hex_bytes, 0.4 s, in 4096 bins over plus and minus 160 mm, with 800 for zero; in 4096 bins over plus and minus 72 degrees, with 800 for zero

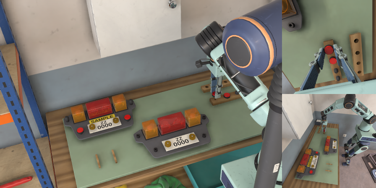R 255 1104 1294, 1 100 1, -30 -1 95, 30. Base. Camera 1187, -5 64 76, 100 8 0

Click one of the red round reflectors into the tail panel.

ACF689550800800800DBB800800800
